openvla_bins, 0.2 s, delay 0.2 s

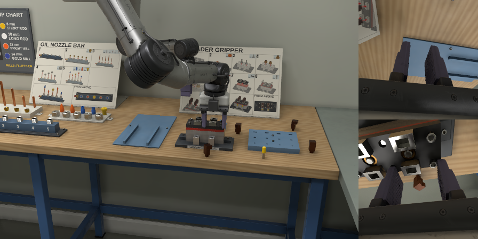R 119 11 1325, 1 93 36, 98 6 -18, 55. L 29 -110 1548, 1 93 36, -19 35 -92, 26. Base. Camera 573, 0 -93 -36

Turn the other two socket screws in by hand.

133 116 161 128 128 128 146 128 128 128 128 128 128 70 128 128 128
